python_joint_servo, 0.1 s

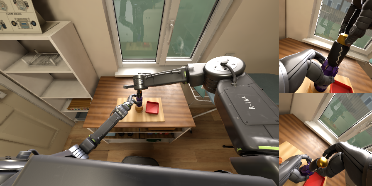R joints 92 10 -114 93 50 -67 99, 539 40 265, 0 0 -100, 100 0 0, 35, tips 13 15 104, 20 63 105, 5 63 105, -8 34 55, -18 33 50. L joints 6 18 -33 95 -7 -26 99, 537 46 162, 41 -76 -50, -88 -47 0, 41, tips 13 -11 104, 19 -64 105, 5 -64 105, -8 -36 47, -18 -35 43. Torso joints 880. Base. Head 5 52. Camera 129 7 763, 61 5 -79, 8 -100 0
right.servo_j([1.601, 0.168, -1.981, 1.625, 0.870, -1.177, 1.731])
right.gripper.move(0.035)
right.move_thumb(0.013, 0.015, 0.104)
right.move_index(0.020, 0.063, 0.105)
right.move_middle(0.005, 0.063, 0.105)
right.move_ring(-0.008, 0.034, 0.055)
right.move_little(-0.018, 0.033, 0.050)
left.servo_j([0.104, 0.315, -0.576, 1.659, -0.129, -0.460, 1.732])
left.gripper.move(0.041)
left.move_thumb(0.013, -0.011, 0.104)
left.move_index(0.019, -0.064, 0.105)
left.move_middle(0.005, -0.064, 0.105)
left.move_ring(-0.008, -0.036, 0.047)
left.move_little(-0.018, -0.035, 0.043)
torso.move(0.880)
base.move(0.000, 0.000, 0.000)
head.move(0.080, 0.906)

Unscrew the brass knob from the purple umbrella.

right.servo_j([1.601, 0.167, -1.980, 1.623, 0.871, -1.177, 1.730])
right.gripper.move(0.029)
right.move_thumb(0.013, 0.019, 0.104)
right.move_index(0.020, 0.059, 0.105)
right.move_middle(0.005, 0.059, 0.105)
left.gripper.move(0.026)
left.move_thumb(0.015, -0.039, 0.097)
left.move_index(0.017, -0.049, 0.102)
left.move_middle(0.006, -0.051, 0.101)
left.move_ring(-0.008, -0.035, 0.048)
